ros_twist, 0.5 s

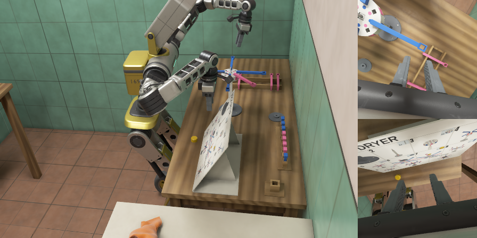R 304 -276 317, 0 0 -100, -3 -100 0, 46. L 408 312 328, -23 -6 -97, -21 98 -1, 28. Base. Camera 437 -1565 1165, -17 80 -58, 99 15 -8

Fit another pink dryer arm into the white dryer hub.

right_twist: {linear: {x: 0.000, y: 0.000, z: 0.000}, angular: {x: 0.00, y: 0.00, z: 0.00}}
right_gripper: {position: 0.046}
left_twist: {linear: {x: 0.009, y: 0.096, z: -0.190}, angular: {x: 0.10, y: -0.15, z: 1.30}}
left_gripper: {position: 0.028}
cmd_vel: {linear: {x: 0.000, y: 0.000}, angular: {z: 0.000}}
